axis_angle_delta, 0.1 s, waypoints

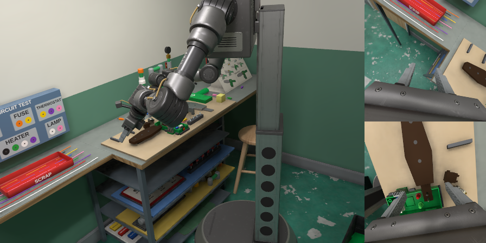R 485 -120 91, 7 16 -98, 92 -39 0, 98. L 480 290 186, 57 0 -82, 0 -100 0, 50. Base. Camera -134 1411 797, 27 -87 -41, -96 -26 -8

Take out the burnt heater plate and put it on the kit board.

right position: 1.6 3.7 -0.8; rotation: -0.13 -0.26 -0.96 0.4
left position: 0.0 0.0 0.0; rotation: 0.05 0.00 -1.00 0.6
base: 0.0 0.0 0.0
